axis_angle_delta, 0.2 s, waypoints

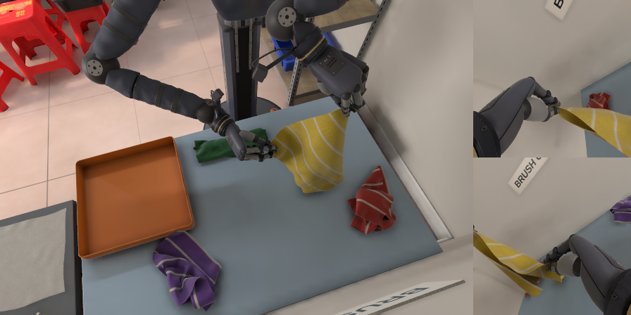R 499 -86 178, 37 92 -15, 93 -37 4, 0, tips 14 41 126, 26 49 125, 9 53 127, -10 43 56, -22 42 50. L 549 49 370, 19 47 -86, -90 -28 -34, 0, tips 15 -39 125, 25 -50 126, 7 -49 126, -10 -43 56, -22 -42 51. Base. Camera 829 -262 847, -44 10 -89, 28 96 -3

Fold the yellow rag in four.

right position: 0.0 -2.0 0.9; rotation: -0.24 0.08 0.97 8.3; thumb: 0.2 2.0 -0.7; index: -0.4 -0.9 -0.4; middle: -0.3 -1.2 -0.6; ring: 0.0 0.0 0.0; little: 0.0 0.0 0.0
left position: -0.4 -0.4 -0.4; rotation: -0.86 -0.18 -0.48 4.1; thumb: 0.2 -1.9 -0.7; index: -0.3 0.8 -0.3; middle: -0.2 0.8 -0.4; ring: -0.1 0.0 0.1; little: 0.1 0.1 0.1
base: 0.0 0.0 0.0
